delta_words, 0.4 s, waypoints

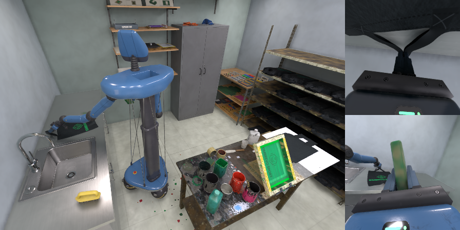R -548 864 1697, -96 -24 -16, -6 -36 93, 26. L -1251 1084 1291, -78 61 -10, 13 0 -99, 2. Base. Camera 1260, 1 56 83, 100 -2 0

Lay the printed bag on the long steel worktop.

R up 1 close 26 L right 1 open 56 B500500500
